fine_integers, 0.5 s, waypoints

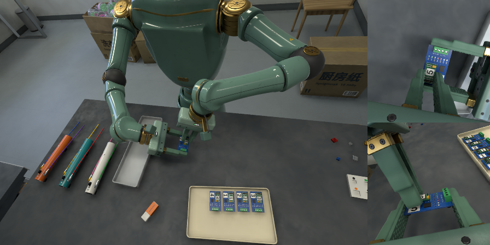R 546 172 68, -23 85 -47, 97 26 -1, 59. L 526 179 84, 23 -36 -90, 25 -88 41, 15. Camera 820 384 664, -49 -34 -80, -36 92 -17
54600,17218,6811,-13267,-17069,-7748,5909,52629,17880,8419,26935,4082,2524,1479

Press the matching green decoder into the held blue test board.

54579,17133,6795,-13204,-16991,-7798,8728,52655,18012,8497,26885,4085,2567,0
